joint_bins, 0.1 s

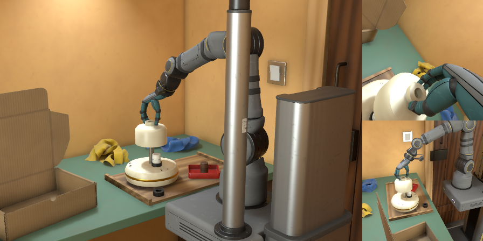R joints -14 -2 -18 116 16 31 -25, 483 6 220, 0 0 -100, 98 18 0, 32, tips 13 18 105, 21 62 106, 6 62 105. Torso joints 559. Base. Camera -790 904 617, 75 -61 -25, -63 -78 0

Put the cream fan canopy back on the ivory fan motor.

128 130 128 132 134 123 122 55 127 124 130 129 130 129 128 130 129 128 128 128 128
